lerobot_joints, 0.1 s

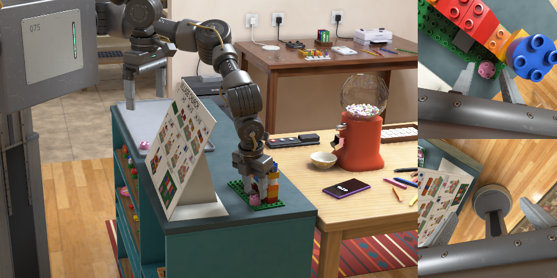R joints 141 -1 -130 108 -37 38 -161, 456 -38 363, 0 0 -100, 0 -100 0, 110. L joints 86 11 -122 59 -67 3 39, 625 240 47, 4 20 -98, 97 -22 0, 44. Torso joints 775. Base. Camera 1295 -1184 803, -47 81 -36, 86 51 2
{"right_j1.pos": 140.8, "right_j2.pos": -1.1, "right_j3.pos": -129.9, "right_j4.pos": 107.8, "right_j5.pos": -36.8, "right_j6.pos": 37.7, "right_j7.pos": -161.4, "right_grip.pos": 100, "left_j1.pos": 85.7, "left_j2.pos": 11.0, "left_j3.pos": -121.6, "left_j4.pos": 59.3, "left_j5.pos": -67.0, "left_j6.pos": 3.0, "left_j7.pos": 38.9, "left_grip.pos": 40, "t1.pos": 775.1, "forward.pos": 0.0, "left.pos": 0.0, "turn_left.pos": 0.0}

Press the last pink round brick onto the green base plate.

{"right_j1.pos": 140.8, "right_j2.pos": -1.1, "right_j3.pos": -130.0, "right_j4.pos": 107.8, "right_j5.pos": -36.8, "right_j6.pos": 37.6, "right_j7.pos": -161.5, "right_grip.pos": 100, "left_j1.pos": 89.1, "left_j2.pos": 12.3, "left_j3.pos": -119.9, "left_j4.pos": 63.0, "left_j5.pos": -70.0, "left_j6.pos": 3.5, "left_j7.pos": 40.0, "left_grip.pos": 40, "t1.pos": 775.1, "forward.pos": 0.0, "left.pos": 0.0, "turn_left.pos": 0.0}
